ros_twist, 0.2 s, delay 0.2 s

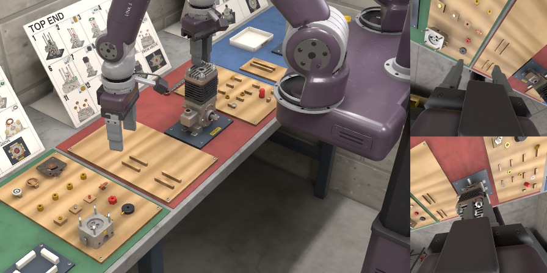R 462 -28 1058, 0 0 -100, -17 -99 0, 22. L 422 318 1034, 0 0 -100, 34 -94 0, 68. Base. Camera -291 1036 1771, 46 -66 -59, -82 -58 2

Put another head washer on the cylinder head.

right_twist: {linear: {x: -0.016, y: -0.051, z: 0.055}, angular: {x: 0.00, y: 0.00, z: -0.02}}
right_gripper: {position: 0.022}
left_twist: {linear: {x: 0.000, y: 0.002, z: -0.001}, angular: {x: 0.00, y: 0.00, z: 0.00}}
left_gripper: {position: 0.068}
cmd_vel: {linear: {x: 0.000, y: 0.000}, angular: {z: 0.00}}
